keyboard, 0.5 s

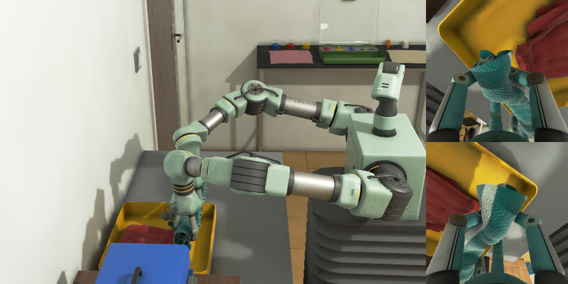R -81 989 1514, 7 100 -1, 99 -7 -9, 24, tips 0 -23 148, 15 11 147, -14 11 147. L -95 988 1365, 6 100 -1, -99 6 9, 26, tips 0 24 149, 15 -11 147, -15 -13 147. Base. Camera 1891, -1 45 89, 100 2 0

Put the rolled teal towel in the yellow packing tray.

R> f12 s1 x15 L> f13 x15
